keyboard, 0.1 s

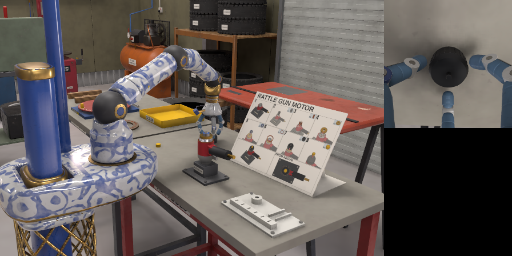R 90 596 1825, -1 100 0, -13 0 99, 65, tips 0 -40 146, 35 20 146, -36 21 146. Base. Camera 637, 0 30 95, 100 0 0

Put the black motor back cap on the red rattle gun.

> f6 x8 thumb 0 1 0 middle 1 -1 0
